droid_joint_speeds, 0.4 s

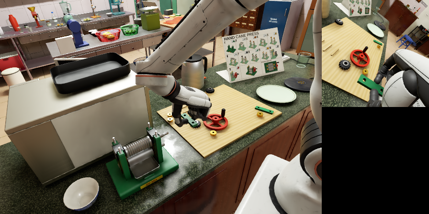R joints -9 11 122 -60 87 115, 453 -70 152, -1 -4 -100, -38 -92 4, 6, tips 24 46 154, 25 84 157, 9 64 89, -15 61 80, -31 60 72. Torso joints 507. Base. Camera 124 412 626, 58 -59 -56, -75 -66 -9

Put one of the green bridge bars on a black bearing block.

[-0.40, 0.19, -0.58, -0.07, 0.58, -0.27, 1.00, 0.000, 0.000, 0.000, 0.000, 0.000, 0.000, 0.000, 0.000, 0.000, 0.000, 0.000, 0.000, 0.000, 0.000, 0.000, 0.000, 0.000, 0.000, 0.000]
